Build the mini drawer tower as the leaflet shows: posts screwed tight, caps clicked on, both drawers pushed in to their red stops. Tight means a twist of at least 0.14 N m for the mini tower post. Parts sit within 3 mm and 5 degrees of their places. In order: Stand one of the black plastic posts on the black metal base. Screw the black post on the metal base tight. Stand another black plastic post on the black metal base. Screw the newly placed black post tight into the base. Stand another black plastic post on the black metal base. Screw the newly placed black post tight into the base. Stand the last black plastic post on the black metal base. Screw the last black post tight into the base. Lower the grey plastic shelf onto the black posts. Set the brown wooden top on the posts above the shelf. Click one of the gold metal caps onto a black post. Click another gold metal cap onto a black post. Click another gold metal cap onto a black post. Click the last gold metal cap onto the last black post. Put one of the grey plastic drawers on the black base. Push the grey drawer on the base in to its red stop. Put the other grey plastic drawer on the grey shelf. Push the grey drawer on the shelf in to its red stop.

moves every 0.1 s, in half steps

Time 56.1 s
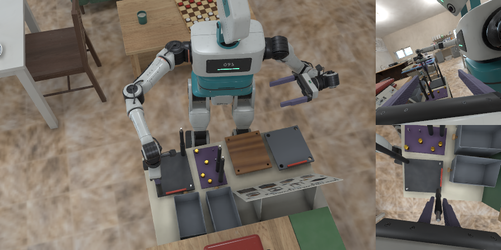C558 R455907428500600500523500403027e432846499 L589869513403507476478519596128e639914582

R500500500500388500500
R500500500500388500500
R500500500500388500500
R499500501500386500500
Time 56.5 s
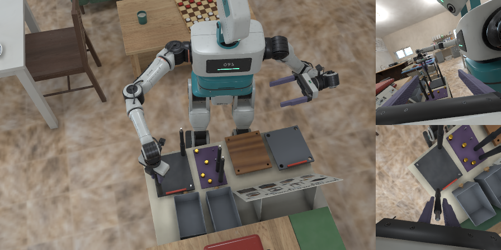C558 R455907428500600500589500454027e432847499 L589869513403507476478519596128e639914582

R499500501500394500473
R500500500500436500500
R501500499500478500500
hold
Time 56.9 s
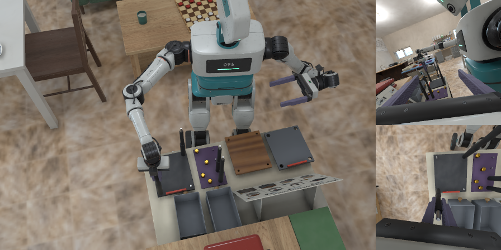C558 R454907428500600500600500503018e432847499 L589869513403507476478519596128e639914582

hold
R501500499500500500500
R501500499500508500500
R503500500500548500500
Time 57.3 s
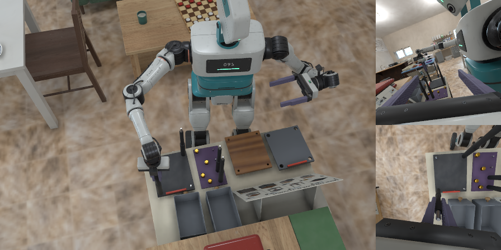C558 R454907428500600500600500496017e432847499 L589869513403507476478519596128e639914582

R503502500500590500500
R501502499500610500500
R501502499500614500500e500494503
R500502500500612500500
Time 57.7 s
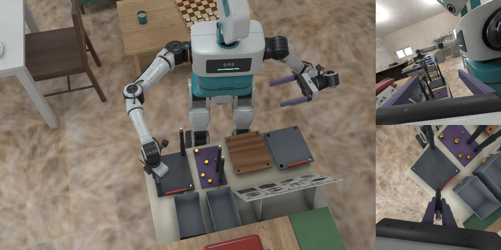C558 R454907428500600500565500424017e432846499 L589869513403507476478519596128e639914582

R500502500500612500500
R501502501500614500500
R501500501500614500500
R500500500500612500500
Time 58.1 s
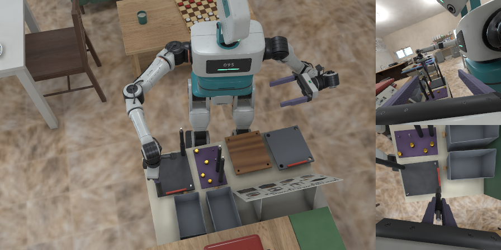C558 R454907428500600500485500401017e432846499 L589869513403507476478519596128e639915582

R501502501500612500500
R501502501500612500500
R501502501500612500500
R501502501500614500500
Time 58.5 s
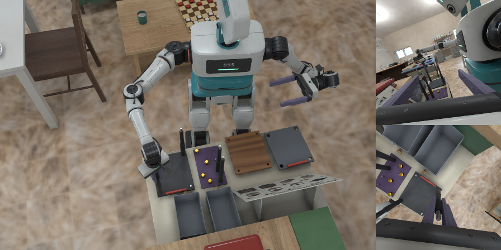C558 R454907427500600500415500447017e432847499 L589869513403507476478519596128e639915582

R501502501500614500500
R501502501500612500500
R501502501500612500500e500492500
R501502501500614500500
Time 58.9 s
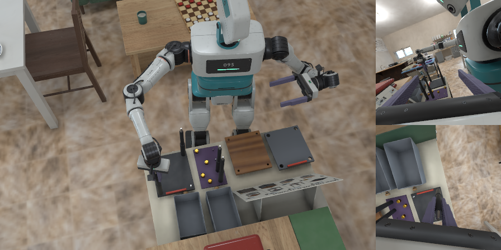C558 R454907427500600500404500529017e432846499 L589869513403507476478519596128e639914582

R501502501500614500500
R503502500500612500500
R503502500500612500500
R503502500500612500500
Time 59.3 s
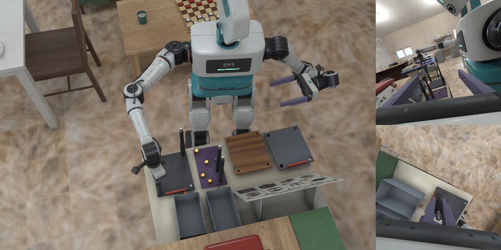C558 R454907428500600500460500592017e432846499 L589869513403507476478519596128e639914582

R503502500500612500500
R503502500500614500500
R503502500500614500500
R503502500500612500500
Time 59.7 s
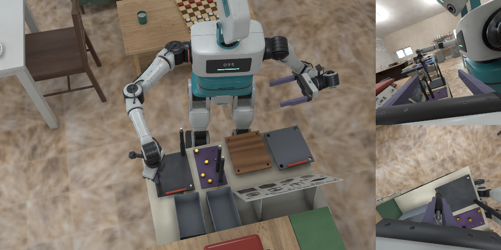C558 R454907428500600500543500590017e432846499 L589869513403507476478519596128e639914582

R503502500500604500500
R503500500500566500500
hold
hold
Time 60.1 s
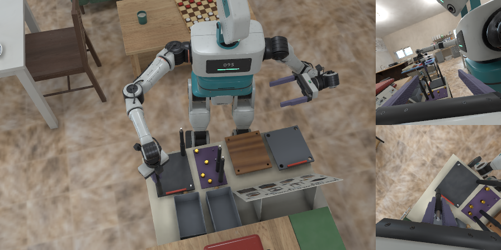C558 R454907428500600500575500566017e432846499 L589869513403507476478519596128e639914582

hold
R503500500500500500510
hold
hold
hold
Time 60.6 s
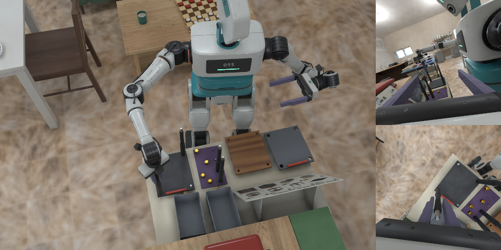C558 R455907428500600500575500566027e432846499 L589869513403507476478519596128e639914582

hold
hold
R499500499500474500500
R500500500500432500500
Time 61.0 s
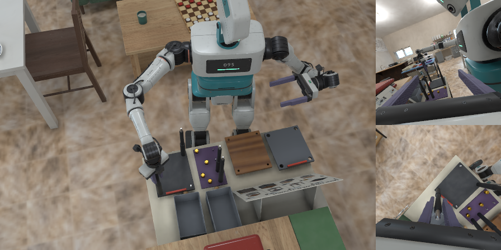C558 R455907428500600500564500577027e432846499 L589869513403507476478519596128e639914582

R500500500500404500500
R500500500500396500500
R500500500500394500500
R500500500500394500500
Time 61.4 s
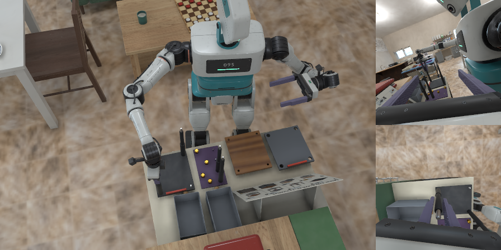C558 R455907428500600500491500600027e432846499 L589869513403507476478519596128e639914582

R500500500500394500500e498492504
R500500500500394500500
R499500499499394499500
R500500500499394499500
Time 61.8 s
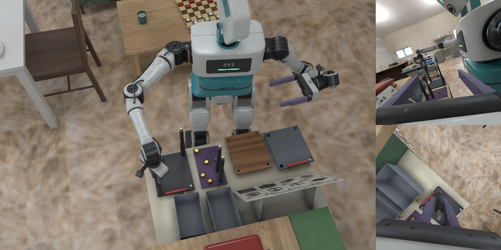C558 R455907428501600500422500562027e432846499 L589869513403507476478519596128e639915582

R500500500499396501500
R500500500499396501500
R500500500500394500500
R500500500500394500500
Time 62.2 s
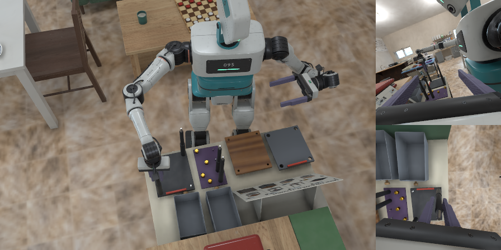C558 R455907428500600500401500487027e432846499 L589869513403507476478519596128e639915582

R500502500500394500500
R500500500500394500500
R500500500500418500473
R500500500500460500500
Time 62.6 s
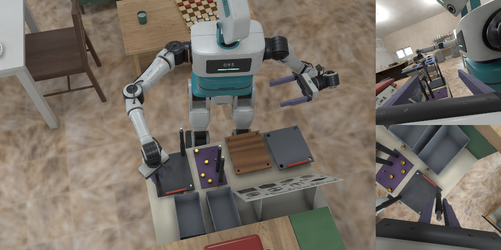C558 R455908428500600500430500428027e432847499 L589869513403507476478519596128e639915582

hold
hold
hold
hold
R501500501500524500500
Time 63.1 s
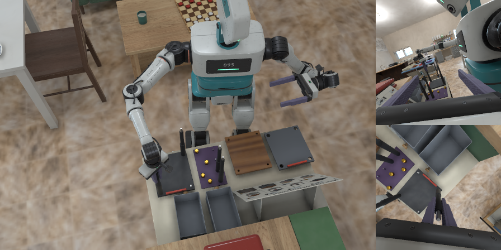C558 R454908427500600500431500427017e432847499 L589869513403507476478519596128e639915582

R501500501500568500500
R501500501500598500500
R501500501501606499500
R501500501501606499500
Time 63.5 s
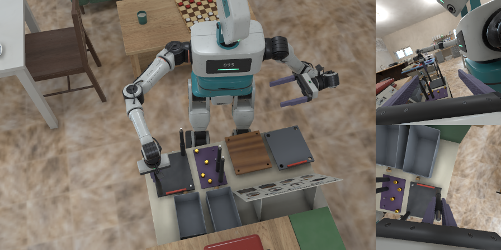C558 R454908427500600500402500482017e432847499 L589869513403507476478519596128e639915582

R501500501500608500500e500492500
R501500501501608499500
R501500501501606499500
R504500502500606500500
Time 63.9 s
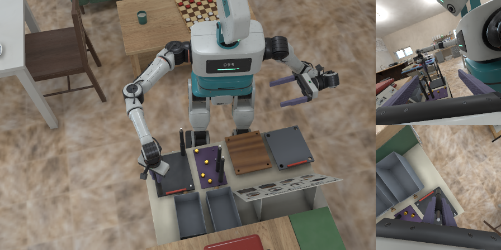C558 R454908427500600500419500559017e432846499 L589869513403507476478519596128e639914582

R504500502501606499500
R503500500501606499500
R503500500499606499500
R501500501500606500500
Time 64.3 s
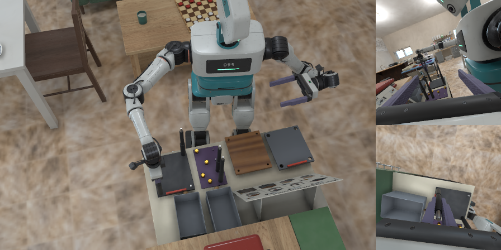C558 R454908428500600500486500599018e432846499 L589869513403507476478519596128e639914582

R501500501500608500500
R500500500500608500500
R499500501500608500500
R499500501500584500500
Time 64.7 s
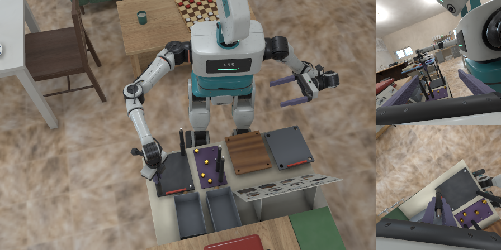C558 R455908427500600500553500585018e432846499 L589869513403507476478519596128e639914582

R500500503500540500500
R503500503500512500500
R503500503
hold
R500500500500500500500
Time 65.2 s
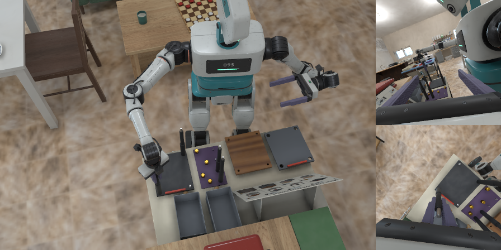C558 R454908427500600500575500566017e432846499 L589869513403507476478519596128e639914582

hold
hold
hold
R500500500
hold
hold
hold
R500500500500500500523
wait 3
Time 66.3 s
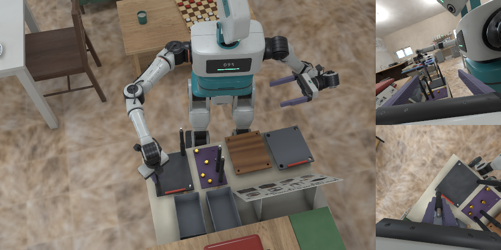C558 R454908427500600500575500566022e432846499 L589869513403507476478519596128e639914582

hold
hold
R500496500
R501478501
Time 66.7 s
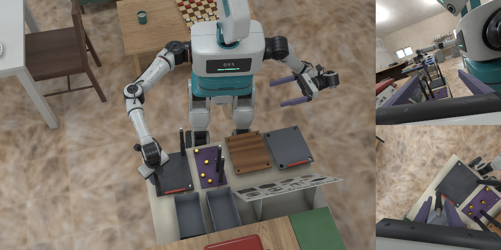C558 R454908427500600500575500566040e432846499 L589869513403507476478519596128e639914582

R503452503
R503424503
R504404502500496500500
R515400502500478500500
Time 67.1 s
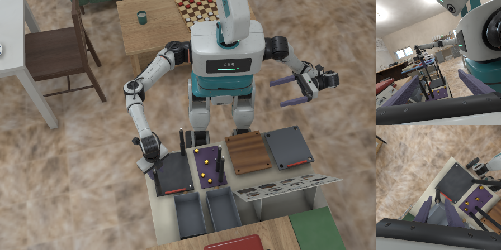C558 R455892428500600500574500567040e434839499 L589869513403507476478519596128e639914582

R532412506500456500500
R553450511500428500500
R570486515500404500500
R577502517501394501500
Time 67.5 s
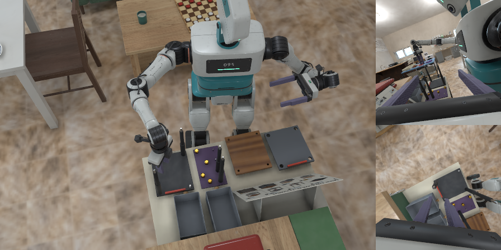C558 R466880430500600500531500595040e438834497 L589869513403507476478519596128e639914582

R580502517500392500500
R580500517500392500500
R578500516500394500500
R577502517500394500500
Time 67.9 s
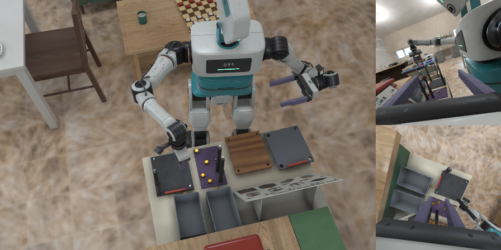C558 R483880434500600500451500587040e444834494 L589869513403507476478519596128e639914582

R578500518501392499500e532490490
R580500517501392499500e536480492
R578500516500394500500
R578500516499394499500
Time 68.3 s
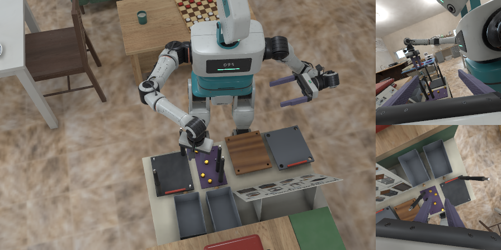C558 R498880437500600500406500534040e452832492 L589869513403507476478519596128e639914582

R577500517500394497500
R577500517500394500500
R576500515500396500500
R570500515500404500500
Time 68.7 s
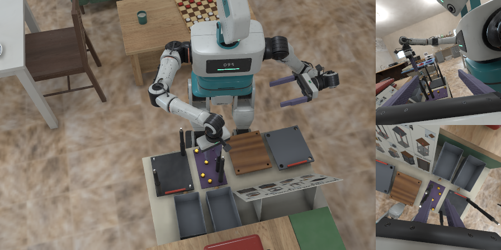C558 R518880441500600500416500446040e463832489 L589869513403507476478519596128e639914582

R557502513500420500500
R539508508499446499500
R522514504500468497500
R510510502501486499500
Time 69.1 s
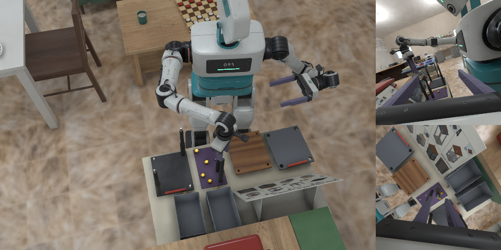C558 R527882443500600500447500415040e469833488 L589869513403507476478519596128e639914582

R503502500500496500500
hold
R497500500
hold
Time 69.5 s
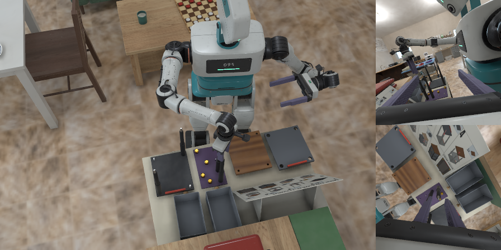C558 R527882443500600500449500414040e469833488 L589869513403507476478519596128e639914582

R500504500
R500520500
R500540500500500500495
R500562500
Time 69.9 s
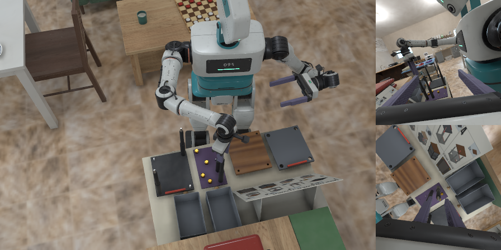C558 R527887443500600500449500414040e468836487 L589869513403507476478519596128e639914582

R500574500500500500492
R500578500
R500574500
R501560499
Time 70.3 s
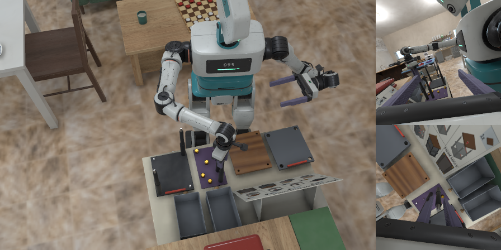C558 R527903443500600500449500414032e466844486 L589869513403507476478519596128e639914582

R500542500
R500520500
R500506500500500500497
hold
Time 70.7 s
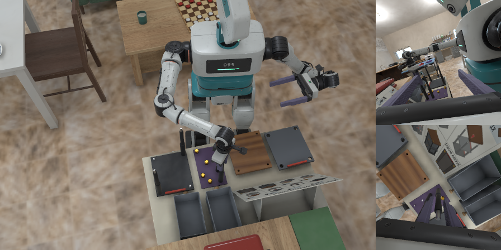C558 R527909443500600500449500414032e466847486 L589869513403507476478519596128e639914582

hold
hold
hold
hold
R500498500500500500471
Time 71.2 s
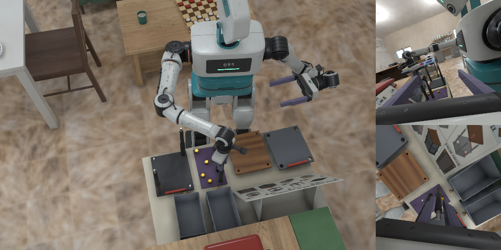C558 R527909443500600500449500414029e466847486 L589869513403507476478519596128e639914582

hold
hold
hold
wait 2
R500480500
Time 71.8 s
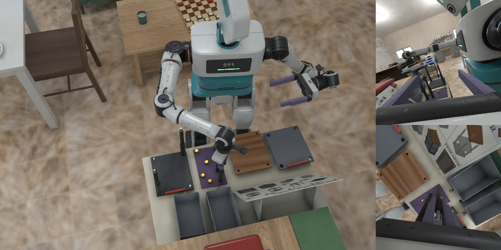C558 R527908443500600500449500414017e466847486 L589869513403507476478519596128e639914582

R500462500500498500500
R493456498500484500500
R480462496500464500500
R466476493500440500500
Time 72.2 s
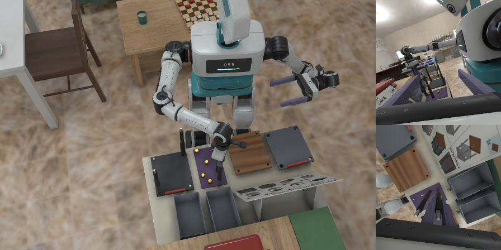C558 R524900443500600500467500406017e465843487 L589869513403507476478519596128e639914582

R454490490500418500500
R447496489500404500500
R444496488500396500500
R444496488500392500500
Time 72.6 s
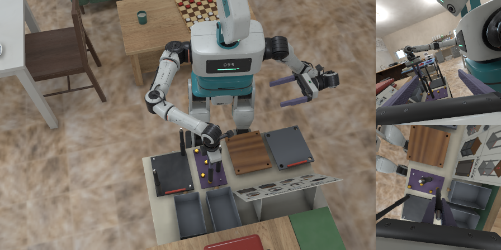C558 R513899440501600500539499408017e457843488 L589869513403507476478519596128e639914582

R444496488501392501500
R443496487500392503500
R443494487499392501500
R444494488500392500500
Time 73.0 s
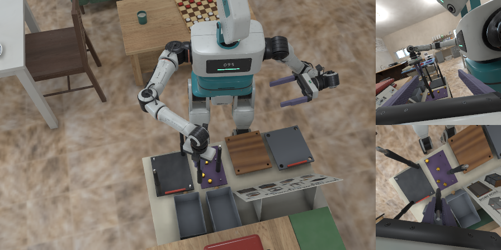C558 R500898438500600500594500466017e449843490 L589869513403507476478519596128e639914582

R447496489501396501500
R454498490501412501500
R464502492500430500500
R476516494499454501500
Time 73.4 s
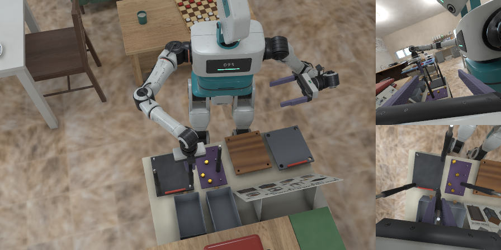C558 R491898435500600500597500526017e444844492 L589869513403507476478519596128e639914582

R487528498499476501500
R496522501
R500506500500498500500
hold
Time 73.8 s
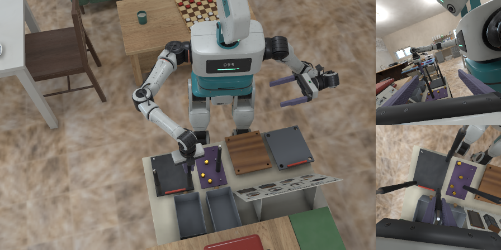C558 R490902435500600500595500533017e443846493 L589869513403507476478519596128e639914582

hold
R500506500
R501512501
R501516501
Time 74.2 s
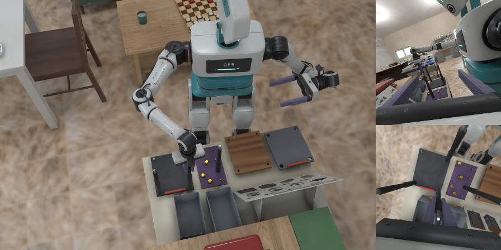C558 R490903436500600500595500533017e443847493 L589869513403507476478519596128e639914582

R500516500
R500514500
R500512500
R500508500
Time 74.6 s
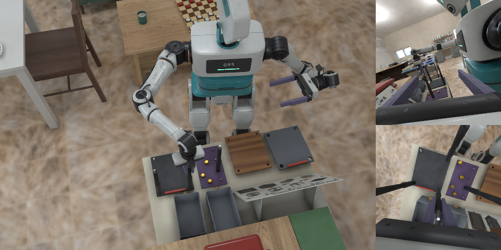C558 R490906435500600500595500533017e442848493 L589869513403507476478519596128e639914582

hold
hold
R500500500500546500500
R500500500500594500500
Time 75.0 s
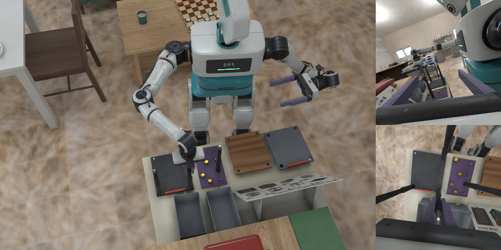C558 R490906435500600500600500509017e442848493 L589869513403507476478519596128e639914582

R500500500500610500500e500496500
R500500500500610500500
R500500500500610500500
R500500500500612500500
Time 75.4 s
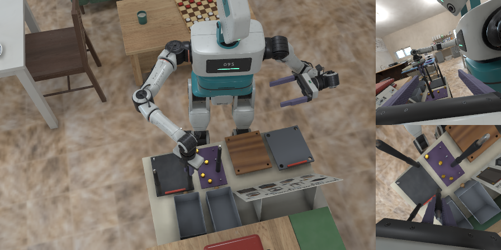C558 R490906435500600500573500432017e442848493 L589869513403507476478519596128e639914583

R500500500500612500500
R500500500500610500500
R500500500500610500500
R500500500500612500500e500496500
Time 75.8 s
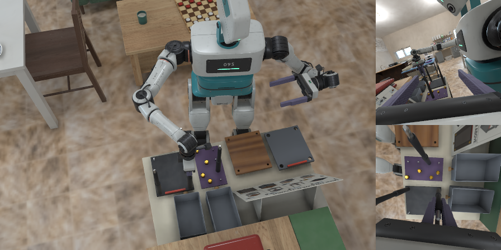C558 R490906435500600500497500400017e442848493 L589869513403507476478519596128e639914583

R500500500500612500500
R500500500500612500500
R500500500500610500500
R500500500500610500500
